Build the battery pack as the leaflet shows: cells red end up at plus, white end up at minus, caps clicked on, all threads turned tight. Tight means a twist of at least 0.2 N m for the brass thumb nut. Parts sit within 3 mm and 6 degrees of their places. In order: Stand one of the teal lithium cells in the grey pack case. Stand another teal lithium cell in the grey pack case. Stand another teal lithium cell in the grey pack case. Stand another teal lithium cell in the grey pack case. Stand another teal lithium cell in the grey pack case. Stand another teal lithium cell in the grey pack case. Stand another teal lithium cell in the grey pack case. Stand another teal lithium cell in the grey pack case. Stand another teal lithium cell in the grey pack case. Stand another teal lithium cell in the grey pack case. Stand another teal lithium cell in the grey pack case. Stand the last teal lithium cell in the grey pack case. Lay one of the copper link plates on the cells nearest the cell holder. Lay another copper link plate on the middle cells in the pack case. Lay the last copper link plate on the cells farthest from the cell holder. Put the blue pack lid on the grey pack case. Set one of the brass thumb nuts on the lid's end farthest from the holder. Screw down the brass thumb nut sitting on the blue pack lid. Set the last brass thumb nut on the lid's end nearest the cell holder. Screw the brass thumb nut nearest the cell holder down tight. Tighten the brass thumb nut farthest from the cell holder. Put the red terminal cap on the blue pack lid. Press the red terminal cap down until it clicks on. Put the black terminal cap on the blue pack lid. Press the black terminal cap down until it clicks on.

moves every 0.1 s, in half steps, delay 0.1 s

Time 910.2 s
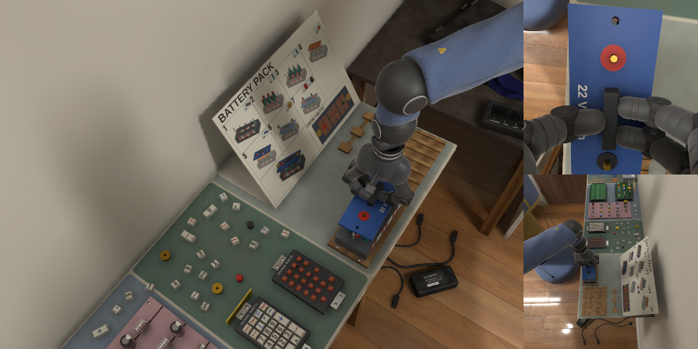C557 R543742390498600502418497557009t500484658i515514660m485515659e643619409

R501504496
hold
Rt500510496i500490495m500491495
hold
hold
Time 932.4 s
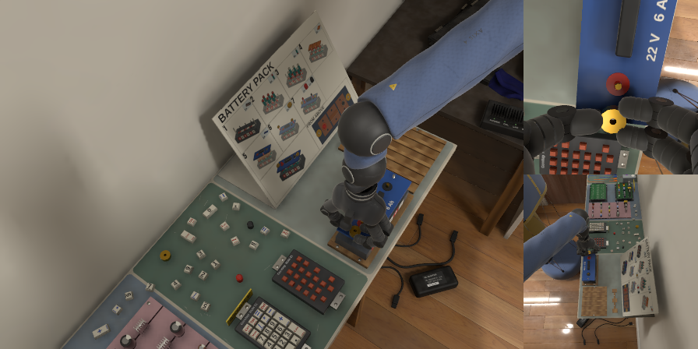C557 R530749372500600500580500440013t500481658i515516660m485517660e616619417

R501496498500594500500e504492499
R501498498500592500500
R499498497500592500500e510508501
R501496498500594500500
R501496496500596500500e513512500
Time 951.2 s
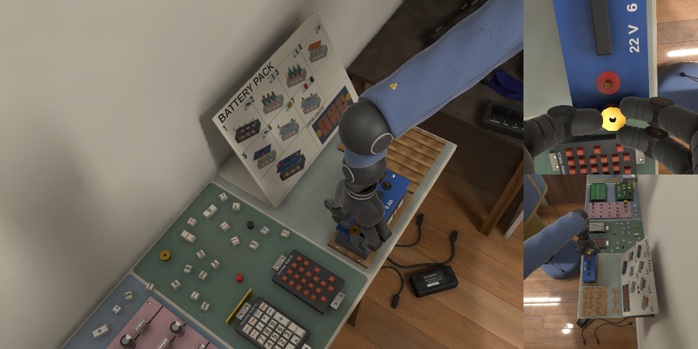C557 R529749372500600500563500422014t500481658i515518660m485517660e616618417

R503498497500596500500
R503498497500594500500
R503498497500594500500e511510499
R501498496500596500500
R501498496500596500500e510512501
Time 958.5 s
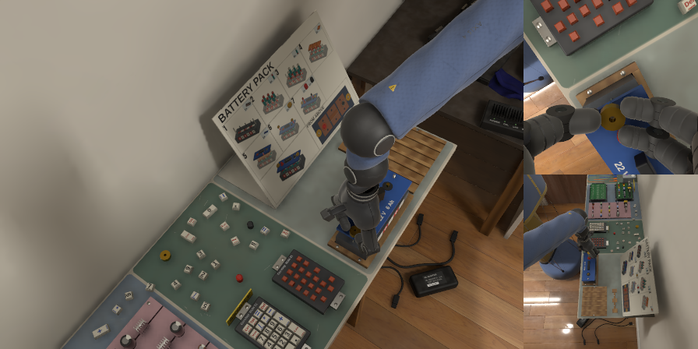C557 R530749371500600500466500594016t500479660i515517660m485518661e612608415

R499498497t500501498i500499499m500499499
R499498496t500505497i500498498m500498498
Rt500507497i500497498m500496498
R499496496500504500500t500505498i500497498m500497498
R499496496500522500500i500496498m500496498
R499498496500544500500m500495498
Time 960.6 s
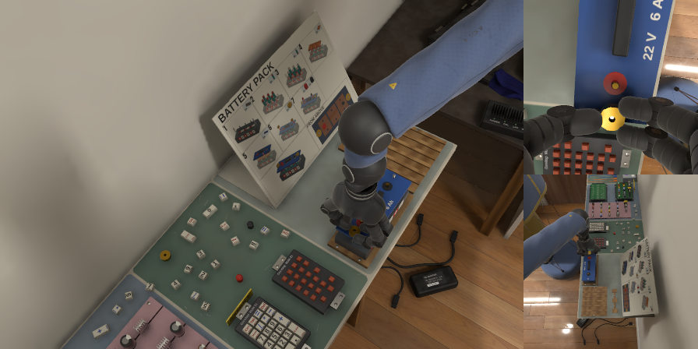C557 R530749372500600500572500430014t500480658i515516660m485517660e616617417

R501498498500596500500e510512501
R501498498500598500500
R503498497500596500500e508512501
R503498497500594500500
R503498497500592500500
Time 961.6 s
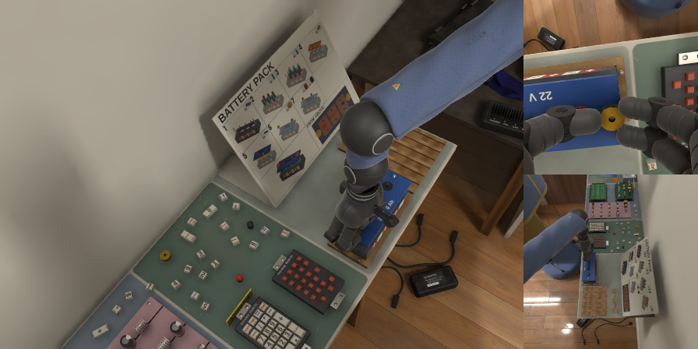C557 R530749372500600500416500446014t500480658i515516660m485517661e618623417

R501498496500592500500
R501498496500592500500e508508501
R501500496500592500500t500505499i500494496m500493496
R499500496500586500500e510512501
R499498496500566500500
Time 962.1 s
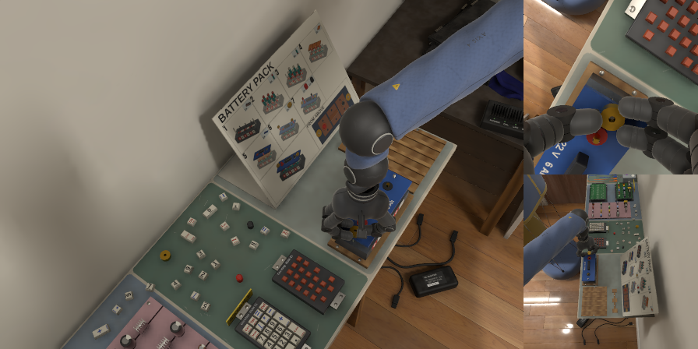C557 R530749372500600500404500529014t500480658i515516660m485517660e619625417

R499498496500542500500
R499498496500520500500
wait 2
Rt500503499i500496497m500495497
Rt500501500i500499500m500499500
Rt500499500i500501500m500501500
Rt500497500i500503500m500503500
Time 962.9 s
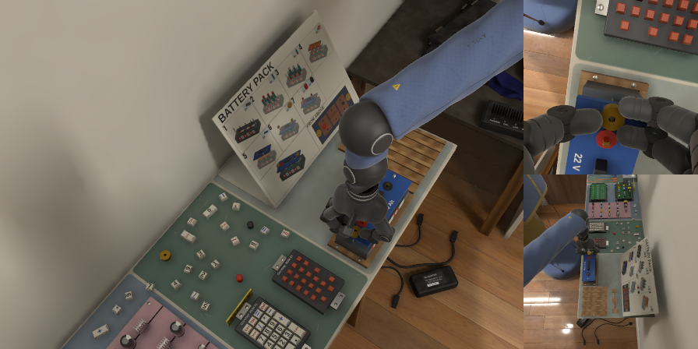C557 R530749372500600500412500547014t500480658i515517660m485517661e619626417

Rt500496500i500504500m500504500
Rt500494500i500507500m500507500
Rt500495500i500507500m500507500
R501498498
Rm500502500
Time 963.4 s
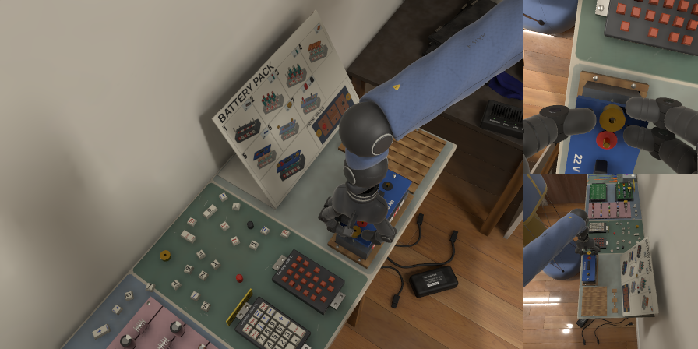C557 R530749372500600500412500547029t500474658i515525660m485525660e619626417

hold
R499490496
R499470496e509480499
R492452498500496500500e503464497
R473456498500488500500e478450495
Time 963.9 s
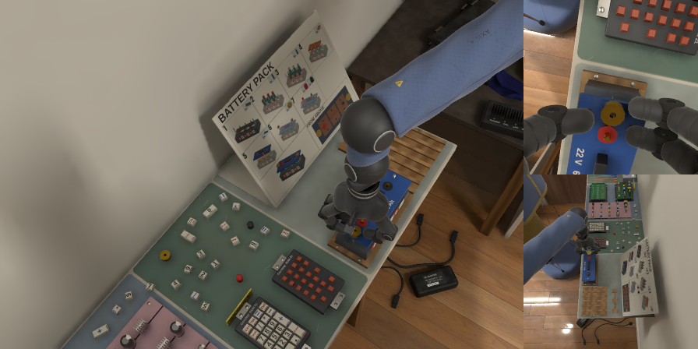C557 R530743372500600500411500546030t500473658i515526660m485526661e619622417

R453472497502478501500e451450495
R434490498503470499500e432468497
R421504498503464499500
R413510497502458501500
R408510498502456501500
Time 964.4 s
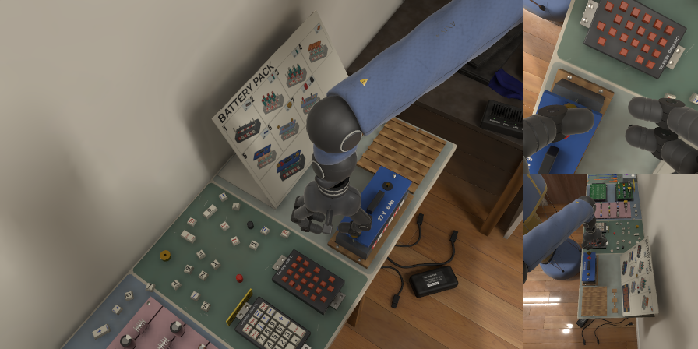C557 R514741372500600501402500521030t500473658i515526660m485526661e603614416

R409510496502456501500e413500489
R409510496502458501500
R409510496503458503500
R409512496503456503500
R408510498503456503500e421502479
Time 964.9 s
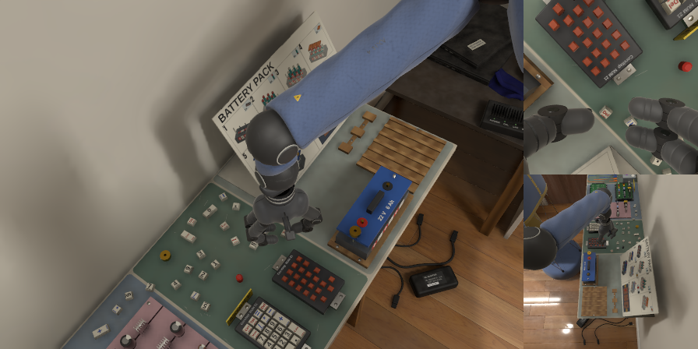C557 R486745371499600503403500475030t500473658i515526660m485526661e575615411

R408510498501456503500
R408510498501456503500
R408512498503456503500e433526479
R408510498504456501500
R408510498504456501500
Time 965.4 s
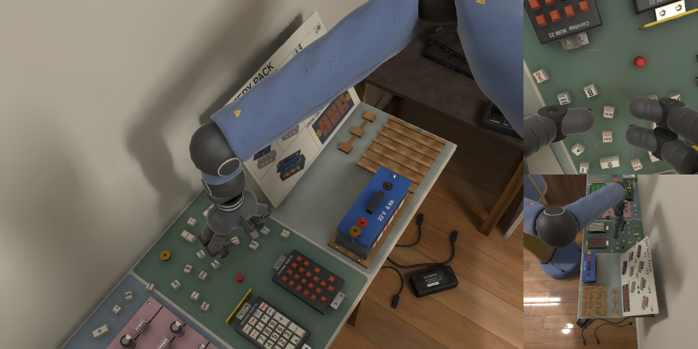C557 R460749371498600503422500438030t500473658i515526660m485526661e553618404

R408510498503456503500
R409510496503458503500
R409510496503458503500e432506462
R408510498501456503500e430506457
R410510499501456503500e432508455
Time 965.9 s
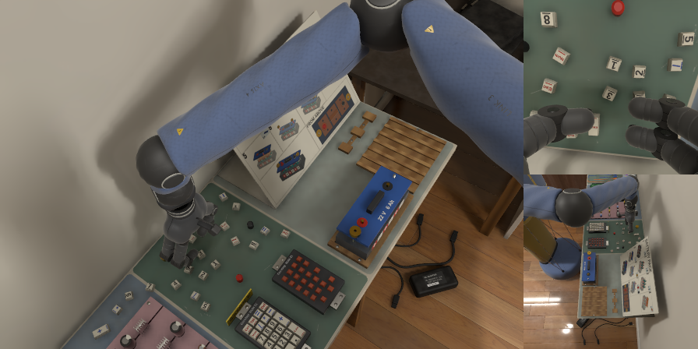C557 R435753371496600502454500411030t500473658i515526660m485526661e533619393

R416512498503460503500e438512457
R431516499503468505500e447516462
R450524499501476503500e459524470
R473528498501486503500
R490526497
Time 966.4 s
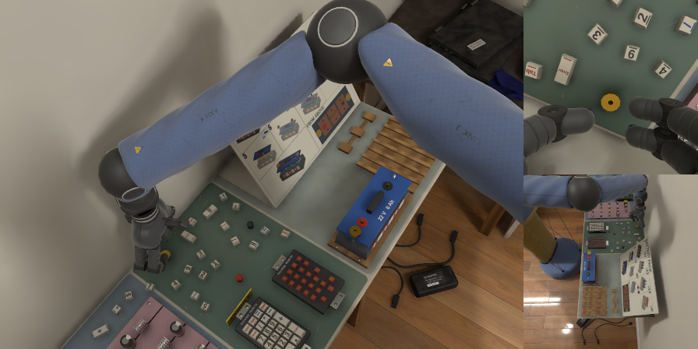C557 R418758371494600501479500402030t500473658i515526660m485526661e521622384

R499514497
R501502498
hold
hold
R500518500
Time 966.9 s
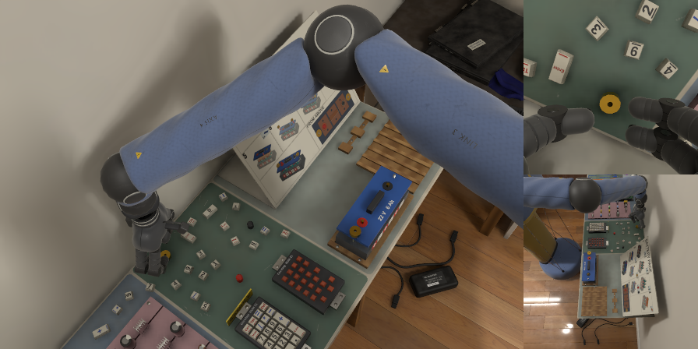C557 R418761371493600501480500402030t500473658i515526660m485526661e520624383

R501540504
R499542502
R500530500
R501514498
hold
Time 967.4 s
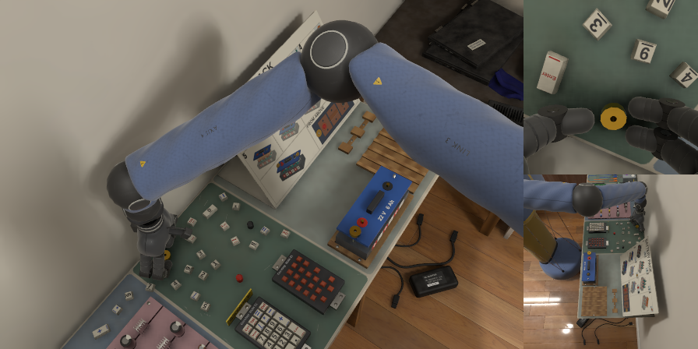C557 R418771372493600501480500402030t500473658i515526660m485526661e519631383

hold
hold
Rt500505500i500496500m500495499
Rt500506500i500495500
Ri500495500m500495500
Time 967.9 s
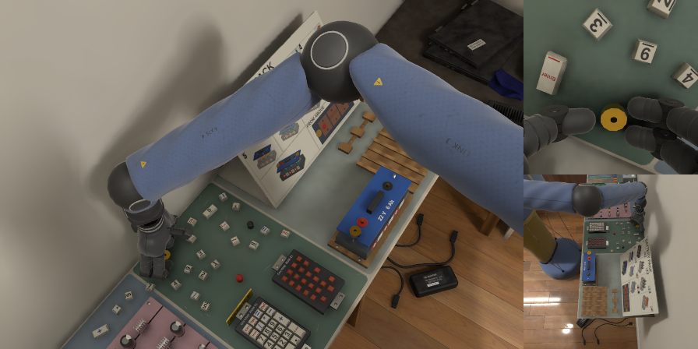C557 R418770372493600501480500402026t500475658i515524660m485524660e519631383

R501498496t500503500i500495500m500495500
Rt500502500i500495500m500495500
Rt500502500i500495500m500495500
Rt500499500i500495500m500500499
Ri500499500m500499500
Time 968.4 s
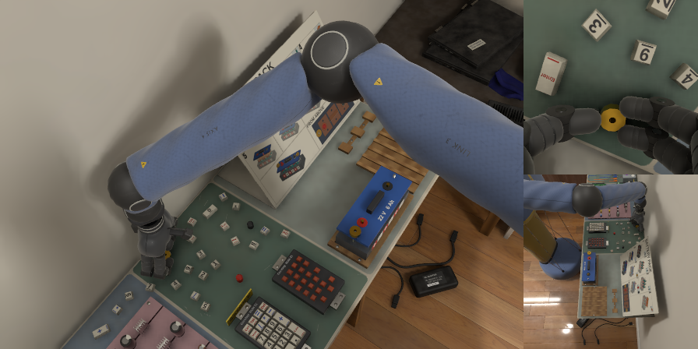C557 R418770372493600501480500402015t500479659i515517660m485517660e519631383

Rt500502499i500499499m500498499
Rt500505498i500497498m500496499
R501494498i500498498
R501474498500498500500t500504498i500497498
R504454499500496500500m500497498e504470501
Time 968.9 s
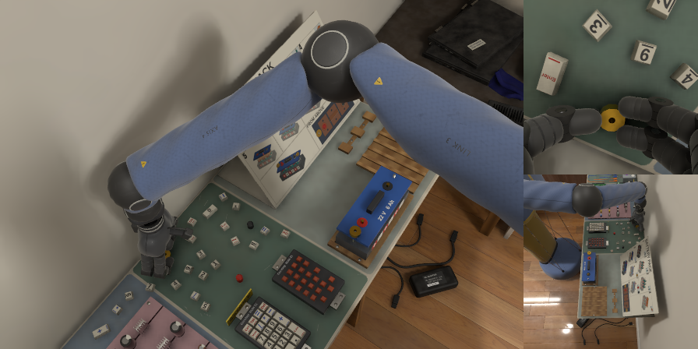C557 R418768372493600501481500402014t500480658i515517660m485517660e519629383

R522452503500492500500t500505498i500495498m500495498
R542460507500484500500
R563470514501474498500
R581478517501466498500t500506498
R590480520501460498500i500494497m500494497e564458537
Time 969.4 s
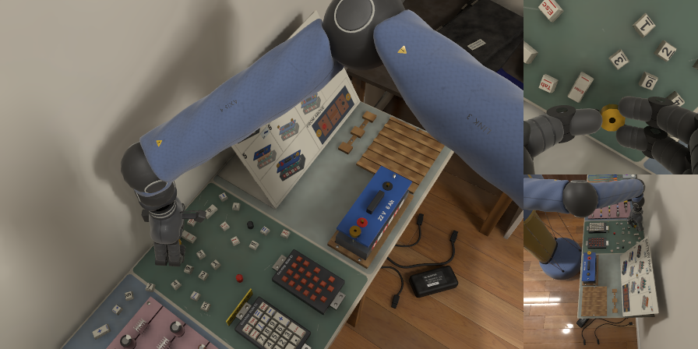C557 R431759375493600501500501400014t500480658i515516660m485516660e531618391

R596480522499460497500t500506497e568458537
R594478522499460497500e571462535
R594480522501460498500e570462531
R594480522501460498500e579480536
R594478522499460497500e590498541
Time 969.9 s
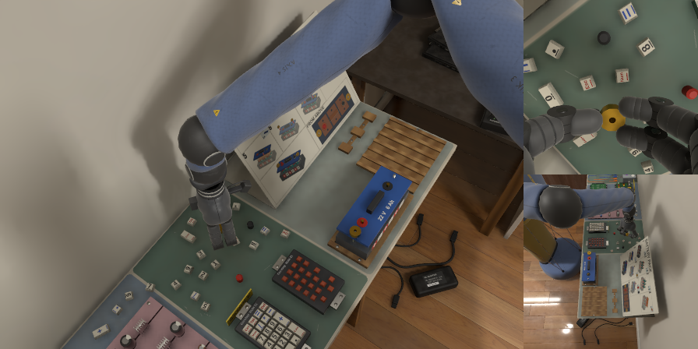C557 R458754382493600499538501408013t500481658i515516661m485516660e552606401

R596480522499460497500e586492534
R594480522501460498500e590502533
R594478522501460498500e590500529
R594480522501460498500e585496523
R594480522501460498500e593508524
